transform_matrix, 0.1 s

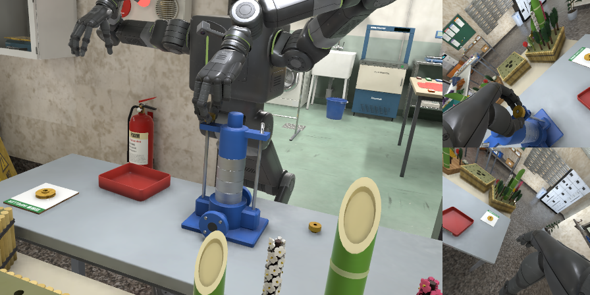R 291 -339 323, 0 0 -100, 100 0 0, 96, tips 15 -12 123, 21 106 124, 4 106 125, -13 107 122, -28 104 102. L 471 189 254, -1 0 -100, -100 1 1, 18, tips 14 -30 124, 24 -64 125, 6 -63 124, -10 -42 56, -22 -42 51. Base. Camera 1181 615 455, -83 -46 -31, -50 86 7
right matrix: -0.001 1.000 0.000 0.291 1.000 0.001 0.000 -0.339 0.000 0.000 -1.000 0.323; gripper: 0.096; thumb: 0.015 -0.012 0.123; index: 0.021 0.106 0.124; middle: 0.004 0.106 0.125; ring: -0.013 0.107 0.122; little: -0.028 0.104 0.102
left matrix: -0.013 -1.000 -0.009 0.471 -1.000 0.013 -0.005 0.189 0.005 0.009 -1.000 0.254; gripper: 0.018; thumb: 0.014 -0.030 0.124; index: 0.024 -0.064 0.125; middle: 0.006 -0.063 0.124; ring: -0.010 -0.042 0.056; little: -0.022 -0.042 0.051
base: 0.000 0.000 0.000

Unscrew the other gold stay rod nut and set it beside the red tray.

right matrix: -0.001 1.000 0.000 0.291 1.000 0.001 0.001 -0.339 0.001 0.000 -1.000 0.323
left matrix: 0.471 -0.882 0.000 0.471 -0.882 -0.471 0.003 0.189 -0.003 -0.001 -1.000 0.255; gripper: 0.004; thumb: 0.019 -0.049 0.118; index: 0.022 -0.052 0.122; middle: 0.006 -0.055 0.121; little: -0.021 -0.042 0.052
